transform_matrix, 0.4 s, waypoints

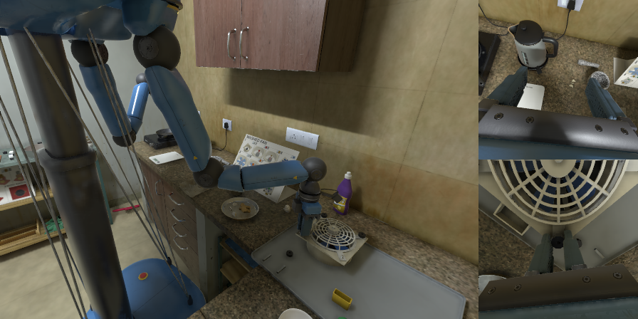R 334 -576 823, 0 0 -100, -70 -71 0, 21. L 513 338 1087, 70 -12 -71, -16 -99 0, 94. Base. Camera -283 -775 1326, 73 57 -39, 63 -78 3
right matrix: 0.712 -0.702 -0.001 0.334 -0.702 -0.712 -0.002 -0.576 0.001 0.002 -1.000 0.823; gripper: 0.021
left matrix: 0.696 -0.164 0.699 0.513 -0.114 -0.986 -0.118 0.338 0.709 0.002 -0.705 1.087; gripper: 0.094
base: 0.000 0.000 0.000

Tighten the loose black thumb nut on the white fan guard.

right matrix: 0.713 -0.702 -0.001 0.333 -0.702 -0.713 -0.002 -0.577 0.001 0.002 -1.000 0.824; gripper: 0.036
